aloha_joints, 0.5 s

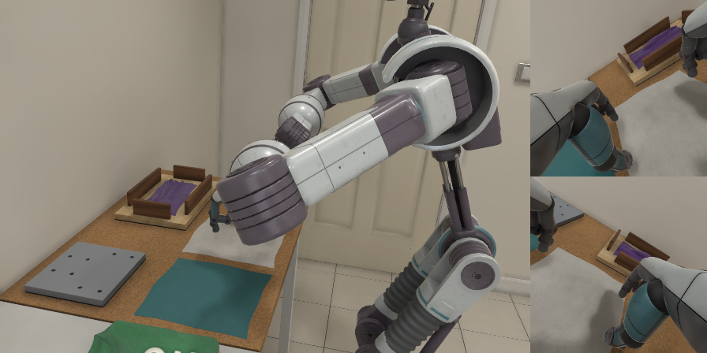R joints 80 49 -93 137 21 -85 94, 498 -83 77, -1 5 -100, 100 -3 -1, 42, tips 21 15 153, 22 101 155, 9 54 92. L joints 88 54 -101 137 23 -78 93, 502 114 81, -1 -4 -100, -100 3 1, 42, tips 21 -15 153, 21 -101 154, 9 -54 93. Torso joints 502. Base. Camera 209 1259 697, 17 -92 -36, -98 -20 6
[1.544, 0.945, -1.764, 2.398, 0.402, -1.359, 1.629, 0.35, 0.021, -0.015, 0.153, 0.021, -0.101, 0.154, 0.009, -0.054, 0.093, 1.397, 0.864, -1.620, 2.388, 0.374, -1.492, 1.644, 0.35, 0.021, 0.015, 0.153, 0.022, 0.101, 0.155, 0.009, 0.054, 0.092, 0.502, 0.000, 0.000, 0.000]

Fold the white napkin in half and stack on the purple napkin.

[1.526, 0.938, -1.773, 2.381, 0.384, -1.348, 1.633, 0.35, 0.021, -0.015, 0.153, 0.021, -0.101, 0.155, 0.009, -0.054, 0.093, 1.393, 0.864, -1.637, 2.377, 0.360, -1.475, 1.650, 0.35, 0.022, 0.015, 0.153, 0.022, 0.101, 0.155, 0.009, 0.054, 0.092, 0.503, 0.000, 0.000, 0.000]
